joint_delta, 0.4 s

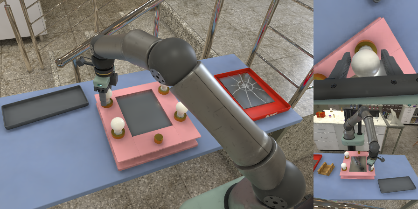R joints -41 49 -28 76 25 61 132, 607 264 964, 0 1 -100, 84 -54 -1, 59. Torso joints 559. Base. Camera -72 414 1626, 62 -34 -71, -41 -91 8

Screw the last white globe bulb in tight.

R523495541495460498339500 B500500500
